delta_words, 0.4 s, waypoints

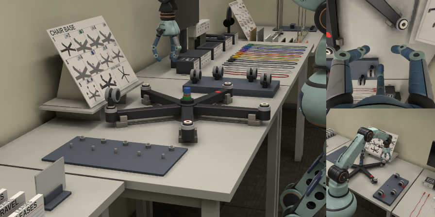R 12 409 2126, 0 100 -3, -63 2 77, 57, tips 0 -37 146, 31 18 146, -32 18 146. Base. Camera 582, -1 28 96, 100 2 0

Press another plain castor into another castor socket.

R right 0 close 1t500500501i499500500m500500500 B493462500
